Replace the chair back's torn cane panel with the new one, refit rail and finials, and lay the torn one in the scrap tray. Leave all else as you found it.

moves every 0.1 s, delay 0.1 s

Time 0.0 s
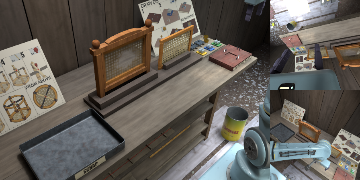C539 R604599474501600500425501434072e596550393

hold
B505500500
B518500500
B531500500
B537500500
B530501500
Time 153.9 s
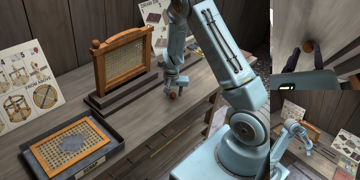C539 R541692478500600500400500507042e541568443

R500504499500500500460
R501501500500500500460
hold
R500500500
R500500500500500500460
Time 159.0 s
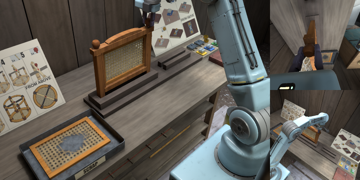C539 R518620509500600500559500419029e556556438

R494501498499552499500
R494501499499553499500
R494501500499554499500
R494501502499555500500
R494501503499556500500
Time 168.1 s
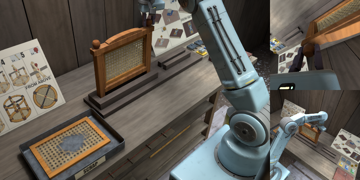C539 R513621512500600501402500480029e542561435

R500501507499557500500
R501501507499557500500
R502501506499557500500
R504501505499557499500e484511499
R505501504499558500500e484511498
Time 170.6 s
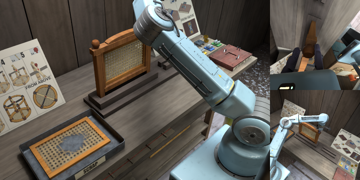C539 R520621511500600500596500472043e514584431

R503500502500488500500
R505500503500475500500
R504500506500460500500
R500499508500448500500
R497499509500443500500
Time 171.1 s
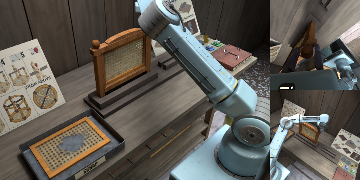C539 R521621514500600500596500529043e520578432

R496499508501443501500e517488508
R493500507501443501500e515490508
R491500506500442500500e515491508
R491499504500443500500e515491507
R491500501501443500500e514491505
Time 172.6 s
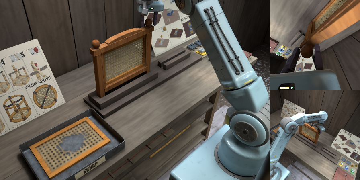C539 R511621510500600500408500460043e543561436

R506499492501444501500
R507500494500445501500
R509500496500446500500e513493500
R509500497501448500500e512495500
R508500499501448500500e514496502
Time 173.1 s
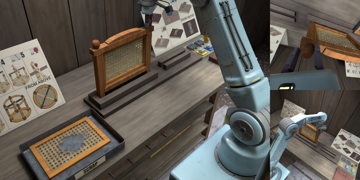C539 R515621507500600500488500401043e552556435

R509500502500448500500
R509500503500448501500
R508500504500447501500
R507499506501449500500
R505500507501450500500
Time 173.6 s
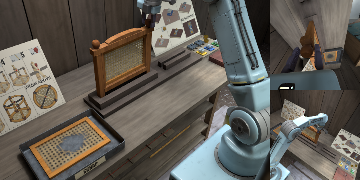C539 R520621509500600500577500436043e559556439

R504500507500451500500
R500500507500461500500
R496500505500474501460
R496500502500487501460
R500500501500496500460
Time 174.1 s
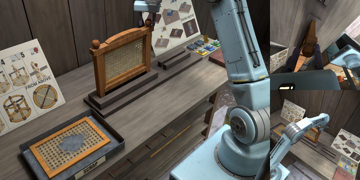C539 R520621512500600500600500492035e562558443

R500500501500500500464
hold
hold
R501500500500501500500
R500500499500512500500
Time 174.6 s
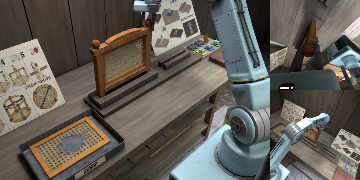C539 R519621512500600500600500492028e562558443

R500500497499526499500
R499500496499539499500
R498501495500547500500
R497501495500552499500
R496501496499552499500
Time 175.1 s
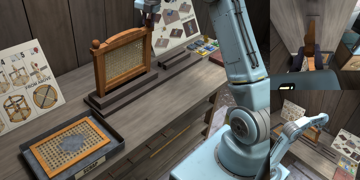C539 R518621510500600500568500427028e558557440

R495501497499552499500
R494501498499552499500
R494501499499553499500
R494501500499554499500e483503494
R494501501499554499500e482505495
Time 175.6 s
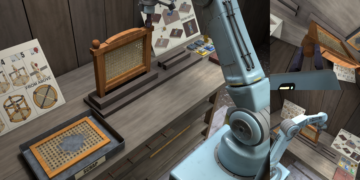C539 R515621509500600500475500403028e551557436

R494501503499554500500e483507497
R495501504499555500500
R496501505499556500500
R496501506499557500500
R498501507499557500500
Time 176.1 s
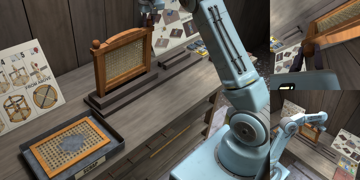C539 R513621511500600501403500474028e542561435

R499501507499557500500
R501501507499557500500
R502501506499558500500
R503501505499557500500
R505501504499558500500
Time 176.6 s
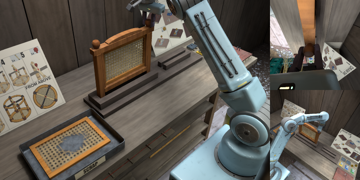C539 R514621515500600501431499573028e535566436

R505501503499558500500e484511498
R506502502499557500500
R506502500499558499500
R507502499499558500500
R506502497499558500500
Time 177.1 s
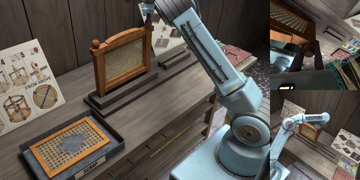C539 R517621516500600501534499594028e527572434

R506502496499557500500
R505502495499558500500
R504502494499558500500e480518495
R502502493499558500500e479521496
R501502494499554500500e482520497
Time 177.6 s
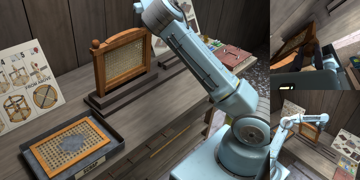C539 R519621513500600500599500514028e518580431

R500502495499540500500
R500502497499525500500
R501502499499512500500
hold
R501502500
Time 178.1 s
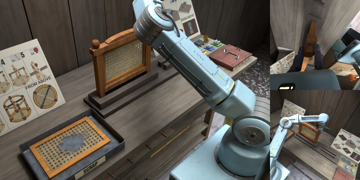C539 R519621511500600500596500471028e514584431

hold
R500502500500499500514
hold
hold
R501500500
R501500501500497500500
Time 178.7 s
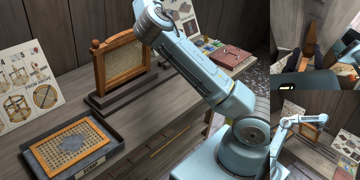C539 R519622511500600500596500472042e514584431

R504500502500485500500
R506500504500471500500
R504499507500458500500
R499499509500448500500
R496500509501443500500
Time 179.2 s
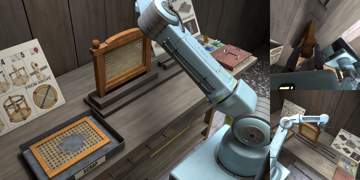C539 R521622513500600500598500522042e520577433

R495500508501442501500
R493499506500442501500
R492499505500443500500
R490500503501443500500e511494506
R490500501501443500500e510494504
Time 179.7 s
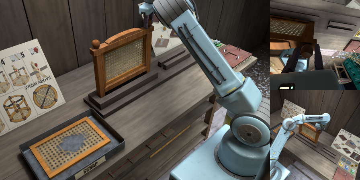C539 R517622517500600500526500597042e529571436

R490500499500443500500e511493503
R491500497500443501500e511492502
R492500495500442501500
R493500492501443500500
R495499491501444500500
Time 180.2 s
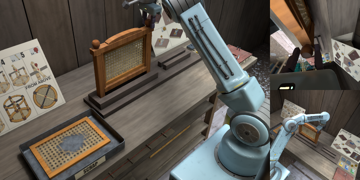C539 R512622516500600500426500567042e536567437

R496500490500443500500
R499500491500443500500
R501500490501442500500
R503500490501442501500
R505500491500442500500
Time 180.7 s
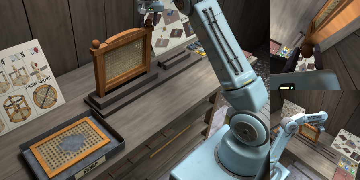C539 R511622510500600500406500466042e544560435

R507499493500444500500
R507499494501446501500
R509500496501446501500
R509500498500447500500
R509500500500448500500
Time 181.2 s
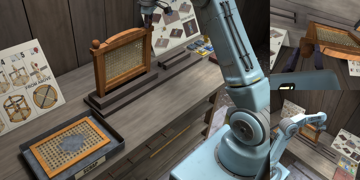C539 R515622507500600500483500401042e553556436

R509500502501448500500e511498503
R509500503501448501500
R507500504500448501500
R507500507500449500500
R505500508501449500500
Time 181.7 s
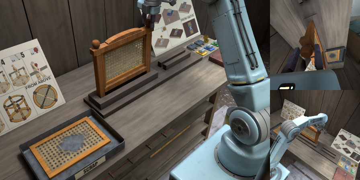C539 R520622509500600500572500431042e560556439

R503500507500452500500
R500500506500463500500
R496500505500477501460
R496500502500489501460
R499500501500497500460
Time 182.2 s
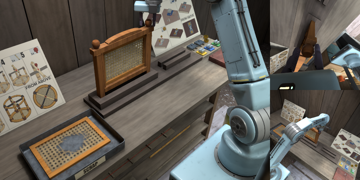C539 R520621512500600500600500492040e562558443

R500500500500500500464
hold
hold
R500500499500504500500
R500500498500515499500
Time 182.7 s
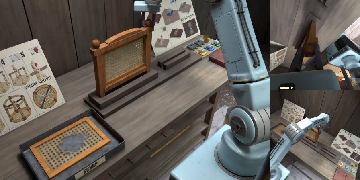C539 R520622512500600500600500492029e562558443

R499500497500528499500
R498500495499540499500
R497500494499548499500
R496501495500552499500
R495501496500553499500
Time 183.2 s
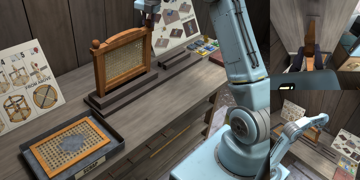C539 R518621510499600500573500431029e558557439

R495501497499552499500
R494501498499552500500
R494501499499554500500
R494501501499554499500
R494501502498555499500e481507497
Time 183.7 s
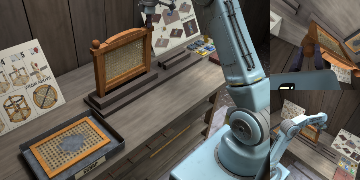C539 R515622509499600501482501402029e551557436

R494501503498555500500
R495501504499555500500
R496501505499557500500
R497501506499557500500
R498501507499557500500
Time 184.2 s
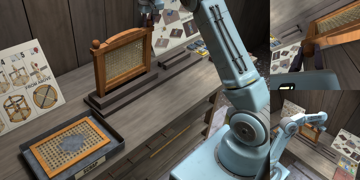C539 R513621511500600501405500468029e542561435

R500501507499557500500
R502501507499558500500
R503501506499558500500
R504501505499557500500e485511499
R505501504499557500500
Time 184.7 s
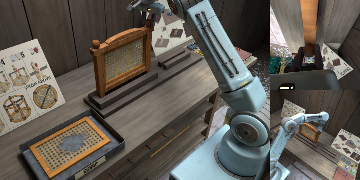C539 R514622515500600500427500569029e535567436

R506501503499558500500
R506502501499558500500
R507502500499557500500
R506502498499558500500
R506502497498557500500e482513495
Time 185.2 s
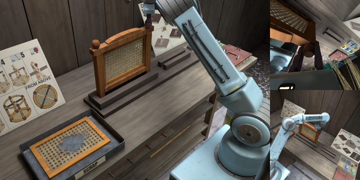C539 R517622516500600501527499596029e527571434

R505502496498558500500
R505502494499558500500
R504502493499558500500
R502502493499558500500
R500502494499552500500
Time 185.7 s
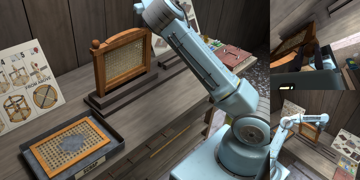C539 R519622513500600500598500521029e517579431

R500502495499539500500
R500501497499523500500
R500501499499511500500
R500501500500504500500
hold
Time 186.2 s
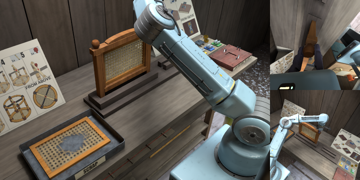C539 R519622511500600500596500473029e514583431

hold
hold
R500501500500501500514
hold
hold
hold
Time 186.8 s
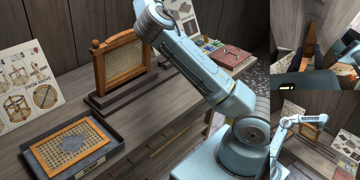C539 R519622511500600500596500472043e514583431

R500497500
R501490500
R504481498500500500529
R508472494
R515470487
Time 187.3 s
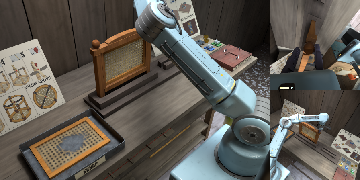C539 R520616510500600500596500472045e517579430

R524477476
R530485468
R534490464
R533493466e502483469
R527494471e503487475
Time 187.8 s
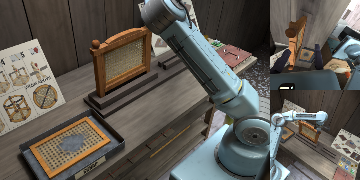C539 R535606495499600500596501472072e519567414

R519496479
R512498487
R507499493
R503499497
hold
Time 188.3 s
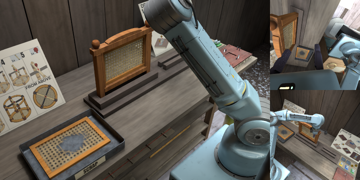C539 R542604487500600500596500472072e520563409

hold
hold
hold
hold
hold
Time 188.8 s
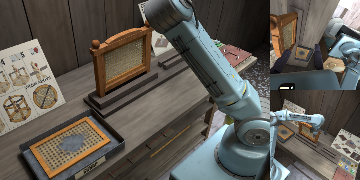C539 R543604487500600500596500472072e520563409

hold
hold
hold
hold
hold
